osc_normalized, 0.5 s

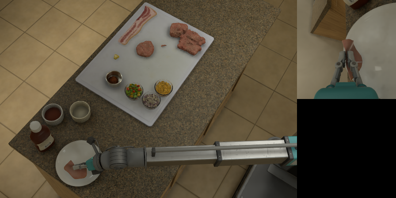R 743 -918 69, 51 -71 -49, -70 -1 -71, 4. Camera 971 -494 1443, -42 -23 -88, -56 83 5

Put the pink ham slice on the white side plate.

[-0.003, 0.001, 0.010, -0.007, -0.005, -0.001, 0.83]
